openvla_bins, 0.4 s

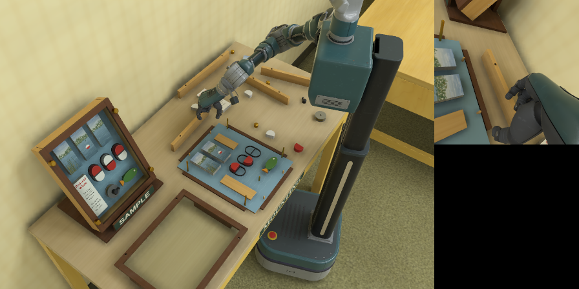R -34 -111 1698, -1 63 78, -99 8 -7, 35, tips 15 12 124, 15 81 126, 7 43 74, -10 41 66, -22 39 59. Base. Camera 1326, 0 -63 -77

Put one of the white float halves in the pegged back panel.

95 80 176 126 169 177 91 128 128 128 128 128 128 128 128 128 128 128 128 128 128 128 128 128 128
